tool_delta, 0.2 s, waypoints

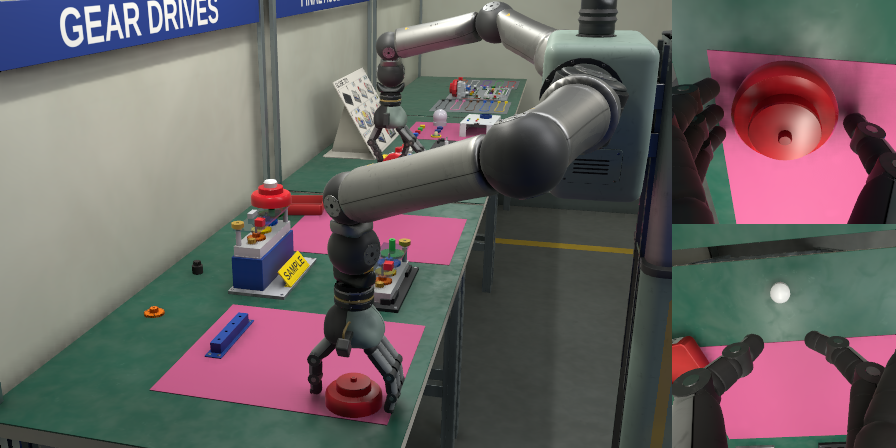R 143 506 2087, 0 100 0, 96 0 -27, 34, tips 0 -27 145, 23 100 131, 0 25 147, -23 102 129. L 21 621 1046, 0 100 0, -96 0 27, 103, tips 0 62 145, 23 -60 146, 0 -59 147, -23 -60 147. Base. Camera 642, 0 32 95, 100 1 0

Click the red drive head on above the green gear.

R507497587500500500506t500497500i500503498m500503500r500499500 L500500500500500500484t500493500i500511500m500510500r500509500 B500500500
